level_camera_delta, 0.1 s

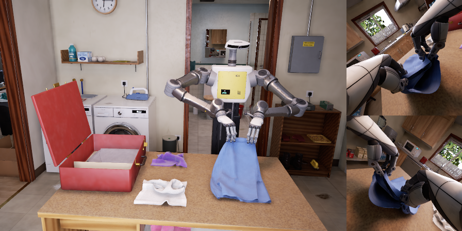R 350 560 1518, 12 97 -23, 29 -26 -92, 0, tips 19 52 132, 27 66 137, 7 63 138, -12 53 131. L 462 565 1505, -15 97 -21, 37 26 89, 0, tips 19 -53 130, 27 -65 136, 7 -63 136, -11 -57 132. Base. Camera 729, 0 27 96, 100 -1 0

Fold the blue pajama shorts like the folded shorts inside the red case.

R501517522497500499500t504533479i494470486m499481490r500500500 L502517522497500500500t503472484i494526488m499514493r500500500 B500500500
